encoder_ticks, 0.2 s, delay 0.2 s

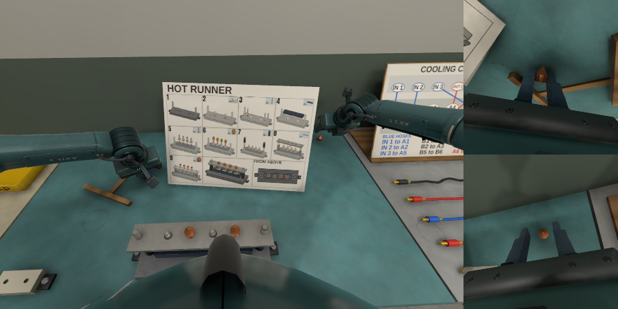R joints 84 46 -106 65 -103 37 29, 675 -364 53, 59 0 -81, 1 -100 0, 39. L joints 85 47 -110 101 -122 67 -88, 514 260 17, 34 16 -93, -44 90 0, 21. Torso joints 435. Base. Camera 110 -3 505, 70 -2 -71, -3 -100 0
3007,2566,842,2783,878,2468,2382,39,3017,2586,801,3199,659,2807,1043,21,435,0,0,2048

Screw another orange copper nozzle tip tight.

3007,2566,842,2783,878,2468,2383,39,3023,2588,804,3198,676,2812,1031,0,435,0,0,2048
